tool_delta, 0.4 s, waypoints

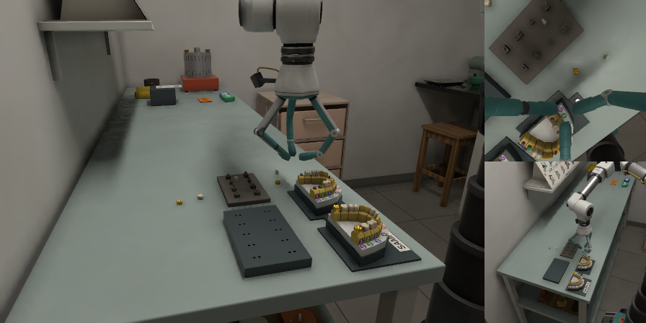R 100 259 640, 1 100 0, 86 -1 51, 20, tips 0 -17 168, 14 8 168, -14 8 168. Base. Camera 311, 0 36 93, 100 1 0

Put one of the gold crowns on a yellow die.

R543495529501501428501t500500500i499500500m500500500 B500500500
